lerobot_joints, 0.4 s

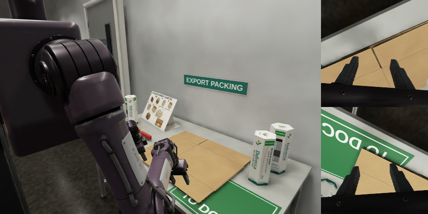R joints 7 22 -44 94 -5 -70 23, 464 -99 153, 38 -6 -92, -44 86 -24, 54. L joints -3 17 -22 93 1 -65 -3, 485 200 142, 38 10 -92, 41 87 26, 57. Torso joints 945. Base. Camera -41 -564 725, 62 72 -32, 75 -66 -3
{"right_j1.pos": 6.9, "right_j2.pos": 22.1, "right_j3.pos": -44.2, "right_j4.pos": 94.0, "right_j5.pos": -4.7, "right_j6.pos": -69.8, "right_j7.pos": 22.5, "right_grip.pos": 49, "left_j1.pos": -3.3, "left_j2.pos": 17.0, "left_j3.pos": -21.8, "left_j4.pos": 92.8, "left_j5.pos": 0.8, "left_j6.pos": -65.3, "left_j7.pos": -2.8, "left_grip.pos": 52, "t1.pos": 945.0, "forward.pos": 0.0, "left.pos": 0.0, "turn_left.pos": 0.0}

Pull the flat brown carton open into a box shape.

{"right_j1.pos": 27.7, "right_j2.pos": 30.9, "right_j3.pos": -83.9, "right_j4.pos": 91.3, "right_j5.pos": 24.7, "right_j6.pos": -61.0, "right_j7.pos": 14.2, "right_grip.pos": 18, "left_j1.pos": 4.4, "left_j2.pos": 27.5, "left_j3.pos": -50.6, "left_j4.pos": 90.5, "left_j5.pos": 20.4, "left_j6.pos": -48.9, "left_j7.pos": -11.9, "left_grip.pos": 18, "t1.pos": 944.9, "forward.pos": 0.0, "left.pos": 0.2, "turn_left.pos": 0.0}
